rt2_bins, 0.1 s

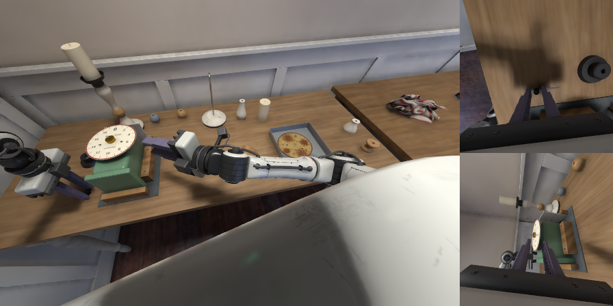R 477 77 187, 69 69 -21, -15 -15 -98, 30. L 520 368 18, 0 0 -100, 98 -18 0, 28. Base. Head -22 54. Camera 138 -27 534, 54 -22 -81, -37 -93 0

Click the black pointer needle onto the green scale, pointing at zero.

0 128 128 128 128 128 128 195 128 128 127 128 128 128 200 128 128 128 128 128
